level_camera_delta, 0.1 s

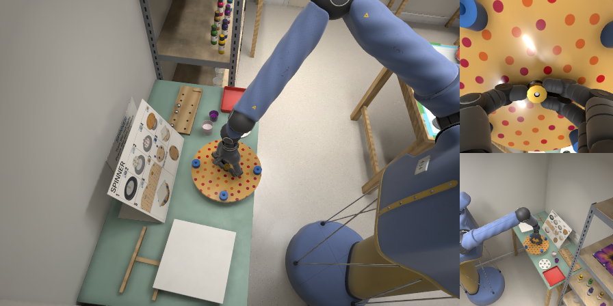R 53 1052 561, 0 100 0, -68 0 73, 19, tips 0 -23 159, 15 19 160, -15 17 160. Base. Camera 1114, 5 85 52, 100 -6 0

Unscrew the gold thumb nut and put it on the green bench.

R499498502500516501502t500499500i500501500m500502500
